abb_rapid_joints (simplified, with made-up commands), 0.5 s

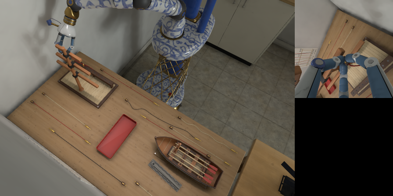R joints 11 52 -55 75 86 62 97, 645 -362 270, 67 0 -74, -74 1 -67, 5, tips 0 -6 144, 11 6 144, -12 6 144. Torso joints 589. Base. Camera 1037 388 1152, -42 -22 -88, -55 83 6
MoveAbsJ [10.6,52.0,-55.2,75.2,86.0,62.3,97.4], v10, fine, tool0;
g_MoveTo 5.0;
Set_thumb [0.0,-6.0,143.7];
Set_index [10.9,5.7,144.2];
Set_middle [-11.6,6.1,143.8];
Set_torso [589.2];
Set_base [0.0,0.0,0.0];

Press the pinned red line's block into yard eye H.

MoveAbsJ [10.2,53.1,-56.8,71.8,81.5,64.1,102.2], v30, fine, tool0;
g_MoveTo 0.0;
Set_thumb [0.0,-5.7,143.0];
Set_index [2.8,3.3,140.0];
Set_middle [-3.7,3.4,139.8];
